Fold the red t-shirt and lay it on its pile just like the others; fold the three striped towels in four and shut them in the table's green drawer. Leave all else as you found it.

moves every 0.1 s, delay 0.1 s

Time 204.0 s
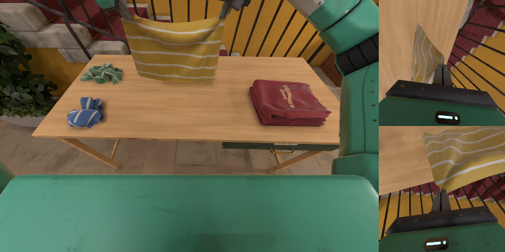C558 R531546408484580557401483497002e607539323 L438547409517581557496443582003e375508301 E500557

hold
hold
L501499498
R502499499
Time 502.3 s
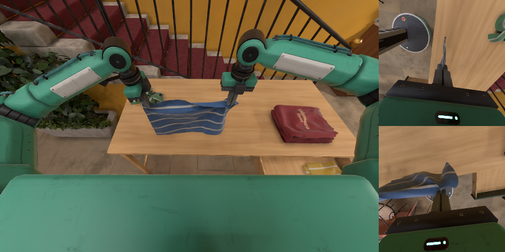C558 R541600340500600500600500498002e628554309 L454601341510600500500500600002e367573306 E500557

hold
hold
hold
L500499499
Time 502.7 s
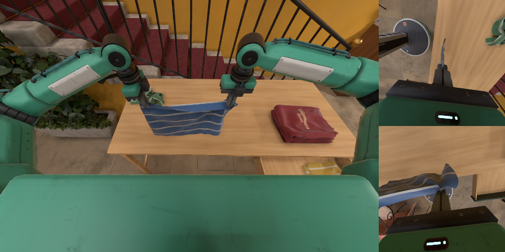C558 R541600340500600500600500498002e628554309 L453600340509600500500500600002e367573306 E500557

R501499499 L501499499
L501500499
hold
hold
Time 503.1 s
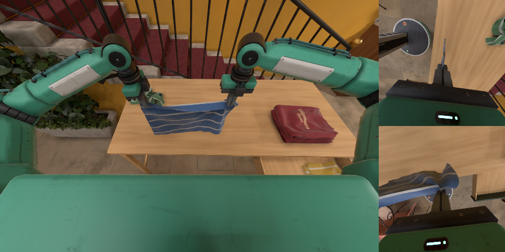C558 R541600340500600500600500498002e629554309 L454601340509600500500500600002e367573306 E500557

hold
hold
hold
hold
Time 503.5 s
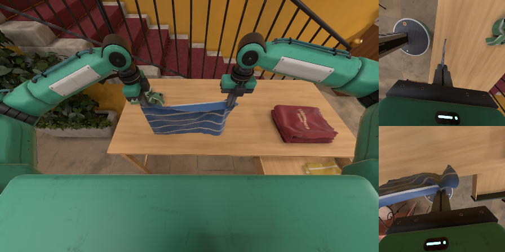C558 R541600340500600500600500498002e629554309 L454601340509600500500500600002e367573306 E500557

hold
hold
hold
hold
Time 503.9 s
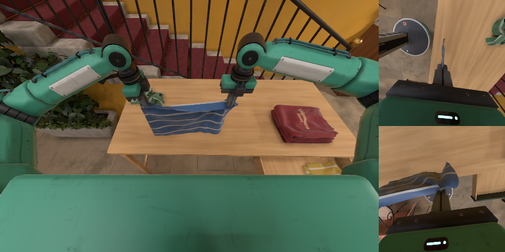C558 R541600340500600500600500498002e629554309 L454601340509600500500500600002e367573306 E500557

R501499498
hold
hold
hold
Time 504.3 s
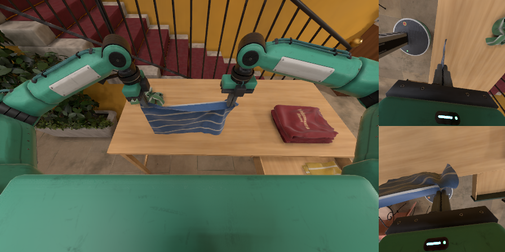C558 R541600340500600500600500498002e629554309 L454601340509600500500500600002e367573306 E500557

hold
hold
hold
hold
